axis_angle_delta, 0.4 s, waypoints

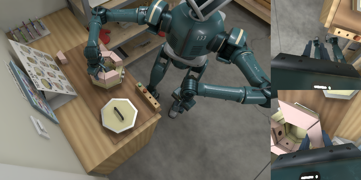R 435 -376 970, -1 1 -100, 99 12 0, 39. L 400 113 992, 1 0 -100, -36 -93 0, 27. Base. Camera 831 69 1872, -41 -21 -89, -48 88 2

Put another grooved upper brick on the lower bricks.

right position: 0.0 0.1 -0.6; gripper: 2.9
left position: 0.0 0.0 0.0
base: 0.0 0.0 0.0
